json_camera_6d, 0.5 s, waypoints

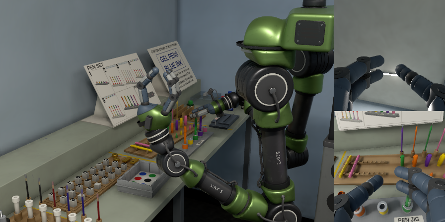R 124 16 1740, -80 29 53, 46 -27 84, 16, tips 0 -17 146, 12 16 147, -12 16 147. L -13 -88 935, 17 -89 -43, -92 -30 26, 16, tips 0 17 145, 12 -16 146, -12 -16 147. Base. Camera 1545, 0 -95 -30
{"right": {"position": [0.124, 0.016, 1.740], "rotation": [-0.391, -0.917, -0.082, 0.462, -0.272, 0.844], "gripper": 0.016, "thumb": [0.000, -0.017, 0.146], "index": [0.012, 0.016, 0.147], "middle": [-0.012, 0.016, 0.147]}, "left": {"position": [-0.013, -0.088, 0.935], "rotation": [0.360, -0.347, 0.866, -0.918, -0.299, 0.261], "gripper": 0.016, "thumb": [0.000, 0.017, 0.145], "index": [0.012, -0.016, 0.146], "middle": [-0.012, -0.016, 0.147]}, "base": [0.000, 0.000, 0.000]}

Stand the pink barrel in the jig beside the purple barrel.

{"right": {"position": [-0.023, 0.052, 1.721], "rotation": [-0.811, -0.452, 0.371, 0.517, -0.257, 0.817], "gripper": 0.016, "thumb": [0.000, -0.018, 0.146], "index": [0.012, 0.016, 0.147], "middle": [-0.012, 0.015, 0.147]}, "left": {"position": [-0.014, -0.088, 0.936], "rotation": [0.360, -0.348, 0.866, -0.918, -0.299, 0.261], "gripper": 0.016, "thumb": [0.000, 0.017, 0.145], "index": [0.012, -0.016, 0.146], "middle": [-0.012, -0.016, 0.147]}, "base": [0.000, 0.000, 0.000]}
